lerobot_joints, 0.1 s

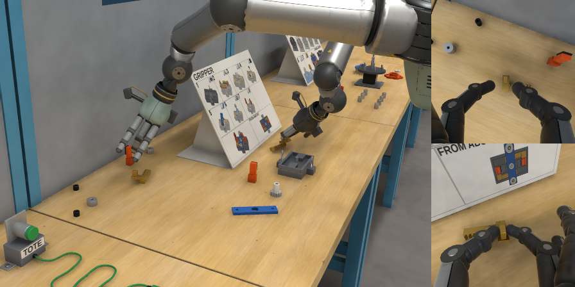R joints 92 9 -133 108 -71 -52 -65, 549 -131 43, 69 -18 -71, -17 -98 9, 7, tips 0 -14 144, 23 78 145, 0 11 146, -23 77 145. L joints 98 33 -123 72 -60 -11 -110, 707 368 109, 33 29 -90, 51 -85 -8, 22, tips 0 21 145, 23 -103 129, 0 -19 147, -23 -103 129. Torso joints 825. Base. Camera -223 1203 619, 58 -72 -37, -77 -64 4
{"right_j1.pos": 91.7, "right_j2.pos": 9.0, "right_j3.pos": -133.0, "right_j4.pos": 108.5, "right_j5.pos": -71.1, "right_j6.pos": -52.3, "right_j7.pos": -65.0, "right_grip.pos": 5, "right_thumb_x.pos": 0.0, "right_thumb_y.pos": -13.7, "right_thumb_z.pos": 144.0, "right_index_x.pos": 23.0, "right_index_y.pos": 78.2, "right_index_z.pos": 144.8, "right_middle_x.pos": 0.0, "right_middle_y.pos": 10.6, "right_middle_z.pos": 146.4, "right_ring_x.pos": -23.0, "right_ring_y.pos": 77.5, "right_ring_z.pos": 145.0, "left_j1.pos": 97.7, "left_j2.pos": 33.2, "left_j3.pos": -122.7, "left_j4.pos": 71.8, "left_j5.pos": -60.5, "left_j6.pos": -11.1, "left_j7.pos": -110.0, "left_grip.pos": 18, "left_thumb_x.pos": 0.0, "left_thumb_y.pos": 21.3, "left_thumb_z.pos": 144.9, "left_index_x.pos": 23.0, "left_index_y.pos": -102.6, "left_index_z.pos": 129.0, "left_middle_x.pos": 0.0, "left_middle_y.pos": -18.8, "left_middle_z.pos": 146.8, "left_ring_x.pos": -23.0, "left_ring_y.pos": -102.6, "left_ring_z.pos": 129.1, "t1.pos": 824.7, "forward.pos": 0.0, "left.pos": 0.0, "turn_left.pos": 0.0}

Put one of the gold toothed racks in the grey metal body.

{"right_j1.pos": 91.6, "right_j2.pos": 9.0, "right_j3.pos": -133.0, "right_j4.pos": 108.5, "right_j5.pos": -71.1, "right_j6.pos": -52.3, "right_j7.pos": -65.0, "right_grip.pos": 20, "right_thumb_x.pos": 0.0, "right_thumb_y.pos": -23.4, "right_thumb_z.pos": 144.9, "right_index_x.pos": 23.0, "right_index_y.pos": 92.7, "right_index_z.pos": 137.3, "right_middle_x.pos": 0.0, "right_middle_y.pos": 20.4, "right_middle_z.pos": 146.6, "right_ring_x.pos": -23.0, "right_ring_y.pos": 92.1, "right_ring_z.pos": 137.5, "left_j1.pos": 97.7, "left_j2.pos": 33.2, "left_j3.pos": -122.7, "left_j4.pos": 71.8, "left_j5.pos": -60.5, "left_j6.pos": -11.1, "left_j7.pos": -110.0, "left_grip.pos": 18, "left_thumb_x.pos": 0.0, "left_thumb_y.pos": 21.1, "left_thumb_z.pos": 144.8, "left_index_x.pos": 23.0, "left_index_y.pos": -102.3, "left_index_z.pos": 130.0, "left_middle_x.pos": 0.0, "left_middle_y.pos": -18.8, "left_middle_z.pos": 146.0, "left_ring_x.pos": -23.0, "left_ring_y.pos": -102.5, "left_ring_z.pos": 129.2, "t1.pos": 824.7, "forward.pos": 0.0, "left.pos": 0.0, "turn_left.pos": 0.0}
